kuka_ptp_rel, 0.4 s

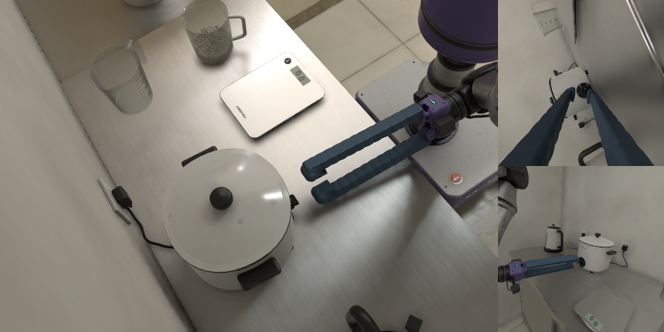R joints 49 80 138 -130 110 148, 209 -665 975, -11 -99 -10, 50 3 -86, 42. Torso joints 309. Camera 556 -914 1979, -42 13 -90, 53 84 -12

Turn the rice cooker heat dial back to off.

PTP_REL {A1 3.34, A2 0.87, A3 -4.80, A4 -3.76, A5 -0.82, A6 -4.07}
GRIP(22.0)
